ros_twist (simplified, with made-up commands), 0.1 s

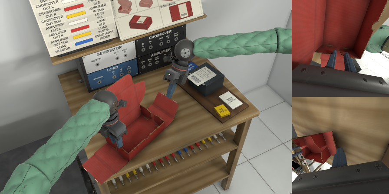R 793 -267 68, -2 48 -88, 3 -88 -48, 0. L 771 46 68, -9 0 -100, -100 -3 9, 24. Base. Camera 211 362 968, 52 -45 -73, -69 -72 -6

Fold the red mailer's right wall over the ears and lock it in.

right_twist: {linear: {x: -0.005, y: -0.068, z: 0.029}, angular: {x: -0.57, y: 0.03, z: 0.00}}
right_gripper: {position: 0.000}
left_twist: {linear: {x: 0.000, y: 0.000, z: 0.000}, angular: {x: 0.00, y: 0.00, z: 0.00}}
left_gripper: {position: 0.026}
cmd_vel: {linear: {x: 0.001, y: 0.001}, angular: {z: 0.01}}
